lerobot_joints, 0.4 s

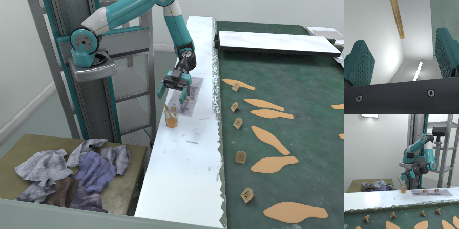R joints -66 55 112 70 31 -92, 565 101 149, 56 -73 -40, 79 61 0, 79. Torso joints 679. Camera 1221 -265 637, -69 39 -61, 49 87 1
{"j1.pos": -65.9, "j2.pos": 55.3, "j3.pos": 111.8, "j4.pos": 70.3, "j5.pos": 30.7, "j6.pos": -91.6, "grip.pos": 84, "t1.pos": 679.5}

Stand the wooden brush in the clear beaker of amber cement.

{"j1.pos": -71.8, "j2.pos": 49.8, "j3.pos": 108.2, "j4.pos": 77.1, "j5.pos": 38.7, "j6.pos": -100.3, "grip.pos": 100, "t1.pos": 679.5}
